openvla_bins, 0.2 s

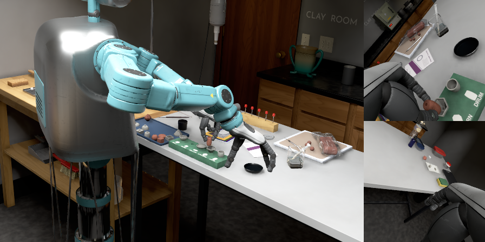R 190 125 1417, -5 93 36, 100 5 0, 96, tips 15 -12 123, 21 106 124, 4 106 125. L 108 66 1944, -5 94 35, -92 10 -38, 8, tips 15 -30 124, 15 -61 125, 6 -44 71. Base. Camera 829, 4 -94 -35

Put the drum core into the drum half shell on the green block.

128 128 128 128 128 128 255 128 128 128 128 128 128 128 128 128 149 136 113 128 128 128 11 128 128 128 128 128 128 128 128 128 128 128 128
